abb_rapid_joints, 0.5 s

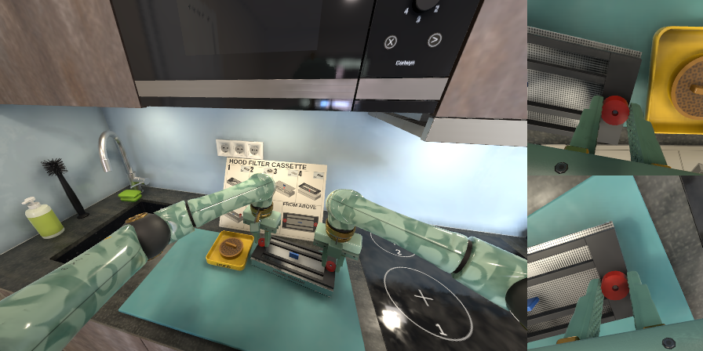R joints 82 19 -82 80 114 -112 -69, 519 -86 79, 0 -2 -100, -24 -97 2, 27. L joints 76 20 -70 72 110 -119 77, 557 131 78, 0 -1 -100, 19 98 -1, 26. Torso joints 381. Base. Camera 141 22 538, 87 22 -45, 24 -97 0
T_ROB_R: MoveAbsJ [82.2,19.2,-82.2,80.0,113.8,-112.5,-69.5], vmax, fine, tool0;
T_ROB_R: g_MoveTo 26.7;
T_ROB_L: MoveAbsJ [76.4,20.3,-70.1,71.7,109.6,-118.7,76.5], vmax, fine, tool0;
T_ROB_L: g_MoveTo 26.4;
Set_torso [381.1];
Set_base [0.0,0.0,0.0];

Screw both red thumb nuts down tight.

T_ROB_R: MoveAbsJ [87.5,19.8,-90.3,80.2,116.2,-104.9,-12.5], vmax, fine, tool0;
T_ROB_R: g_MoveTo 13.6;
T_ROB_L: MoveAbsJ [72.2,18.9,-62.5,72.2,107.0,-124.6,19.1], vmax, fine, tool0;
T_ROB_L: g_MoveTo 14.1;
Set_base [0.1,-0.2,0.0];
